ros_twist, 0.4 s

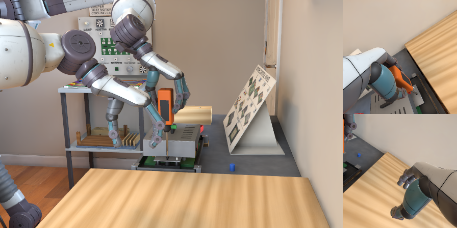R 671 -335 153, 6 1 -100, 100 1 6, 70, tips 22 13 153, 34 103 155, 9 103 154. L 706 -88 177, 0 -1 -100, -100 0 0, 36, tips 20 -28 153, 33 -83 155, 9 -84 154. Base. Camera 910 -1203 448, -16 95 -25, 99 16 -2

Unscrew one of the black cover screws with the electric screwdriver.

right_twist: {linear: {x: 0.000, y: 0.000, z: 0.000}, angular: {x: 0.00, y: 0.00, z: 0.00}}
right_gripper: {position: 0.071}
right_thumb: {thumb_x: 0.000, thumb_y: 0.000, thumb_z: 0.000}
right_index: {index_x: 0.000, index_y: 0.000, index_z: 0.000}
right_middle: {middle_x: 0.000, middle_y: 0.000, middle_z: 0.000}
left_twist: {linear: {x: 0.000, y: 0.000, z: 0.000}, angular: {x: 0.00, y: 0.00, z: 0.00}}
left_gripper: {position: 0.021}
left_thumb: {thumb_x: 0.003, thumb_y: 0.000, thumb_z: -0.002}
left_index: {index_x: 0.000, index_y: 0.000, index_z: 0.000}
left_middle: {middle_x: 0.000, middle_y: 0.000, middle_z: 0.000}
cmd_vel: {linear: {x: 0.000, y: 0.000}, angular: {z: 0.000}}
